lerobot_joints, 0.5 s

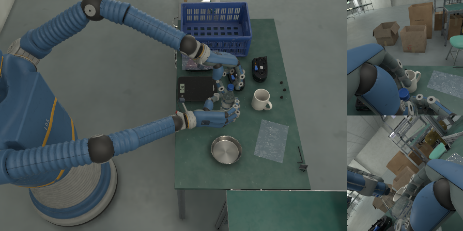R joints 96 -8 39 53 -2 35 46, 1007 187 857, 53 83 -19, 84 -54 1, 52, tips 27 36 197, 37 114 200, 8 114 199, -22 113 193. L joints 124 9 26 60 -58 -27 71, 1006 189 958, 24 -32 -92, -90 -42 -9, 40, tips 26 -42 198, 41 -107 200, 11 -108 199, -18 -65 106. Torso joints 91. Camera 797 -664 2124, -4 51 -86, 100 2 -4
{"right_j1.pos": 95.9, "right_j2.pos": -8.2, "right_j3.pos": 39.0, "right_j4.pos": 52.9, "right_j5.pos": -1.5, "right_j6.pos": 35.0, "right_j7.pos": 45.5, "right_grip.pos": 34, "right_thumb_x.pos": 27.1, "right_thumb_y.pos": 35.8, "right_thumb_z.pos": 197.3, "right_index_x.pos": 37.1, "right_index_y.pos": 114.0, "right_index_z.pos": 199.6, "right_middle_x.pos": 7.6, "right_middle_y.pos": 114.2, "right_middle_z.pos": 198.9, "right_ring_x.pos": -21.6, "right_ring_y.pos": 112.8, "right_ring_z.pos": 193.3, "left_j1.pos": 124.0, "left_j2.pos": 9.0, "left_j3.pos": 25.6, "left_j4.pos": 59.8, "left_j5.pos": -57.8, "left_j6.pos": -27.3, "left_j7.pos": 71.4, "left_grip.pos": 26, "left_thumb_x.pos": 26.4, "left_thumb_y.pos": -42.2, "left_thumb_z.pos": 197.9, "left_index_x.pos": 41.3, "left_index_y.pos": -107.3, "left_index_z.pos": 199.9, "left_middle_x.pos": 11.2, "left_middle_y.pos": -107.9, "left_middle_z.pos": 199.2, "left_ring_x.pos": -18.5, "left_ring_y.pos": -64.7, "left_ring_z.pos": 106.2, "t1.pos": 91.4}

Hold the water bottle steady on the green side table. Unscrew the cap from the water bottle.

{"right_j1.pos": 95.7, "right_j2.pos": -8.1, "right_j3.pos": 39.0, "right_j4.pos": 53.0, "right_j5.pos": -1.9, "right_j6.pos": 34.9, "right_j7.pos": 45.8, "right_grip.pos": 25, "right_thumb_x.pos": 26.7, "right_thumb_y.pos": 70.1, "right_thumb_z.pos": 188.3, "right_index_x.pos": 37.0, "right_index_y.pos": 93.5, "right_index_z.pos": 194.6, "right_middle_x.pos": 7.1, "right_middle_y.pos": 104.0, "right_middle_z.pos": 196.0, "right_ring_x.pos": -21.3, "right_ring_y.pos": 108.0, "right_ring_z.pos": 192.2, "left_j1.pos": 108.6, "left_j2.pos": 20.7, "left_j3.pos": 58.0, "left_j4.pos": 42.7, "left_j5.pos": -45.9, "left_j6.pos": -39.6, "left_j7.pos": 13.7, "left_grip.pos": 19, "left_thumb_x.pos": 26.6, "left_thumb_y.pos": -47.6, "left_thumb_z.pos": 197.9, "left_index_x.pos": 41.3, "left_index_y.pos": -99.5, "left_index_z.pos": 199.9, "left_middle_x.pos": 11.2, "left_middle_y.pos": -102.6, "left_middle_z.pos": 199.8, "left_ring_x.pos": -18.5, "left_ring_y.pos": -64.7, "left_ring_z.pos": 107.2, "t1.pos": 91.3}
